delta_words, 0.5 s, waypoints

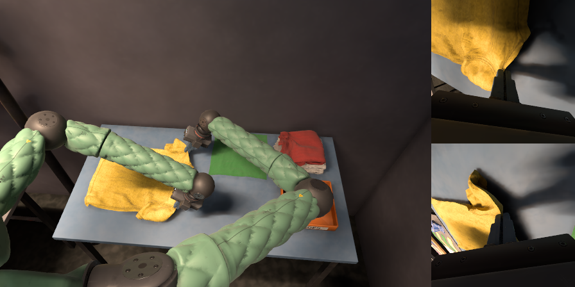R -134 1058 831, -50 86 -2, 86 50 -3, 3. L -158 1057 558, -49 86 11, 84 50 -20, 2. Base. Camera 1097, -1 77 63, 100 1 0

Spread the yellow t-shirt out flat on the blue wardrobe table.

R right 6 down 14 away 6 tipaway 0 open 2 L right 12 down 14 away 4 ccw 2 close 2 B500500500
